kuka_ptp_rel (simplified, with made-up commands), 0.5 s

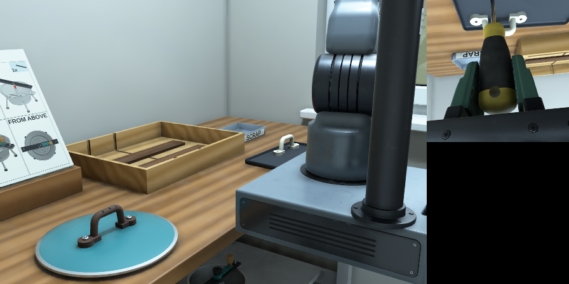R joints 79 22 114 45 52 63, 244 -391 171, 55 7 -83, -13 99 0, 32. Torso joints 519. Base. Camera -207 797 368, 56 -79 -25, -81 -58 -1

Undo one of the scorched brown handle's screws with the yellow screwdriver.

PTP_REL {A1 -2.35, A2 -1.04, A3 -0.51, A4 -7.26, A5 -2.29, A6 7.34}
GRIP(26.9)
